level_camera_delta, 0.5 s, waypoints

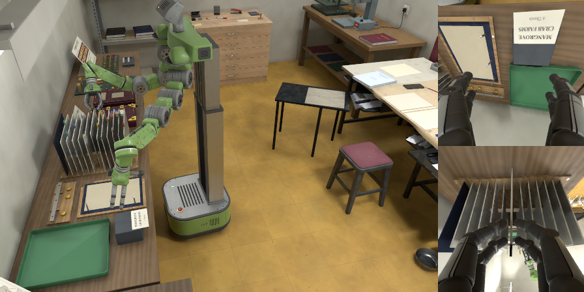R -729 1007 1775, 15 71 -69, 98 0 21, 11, tips 18 -14 146, 18 14 147, -18 14 147, -18 -14 147. L -436 1008 1078, -32 94 9, 18 16 -97, 126, tips 18 74 147, 18 -74 147, -18 -74 147, -18 74 147. Base. Camera 1208, -1 58 81, 100 1 0

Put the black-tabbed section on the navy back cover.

R506507471499500500501t500501500i500499500m500500500r500500500 L500500500r500500500 B500500500
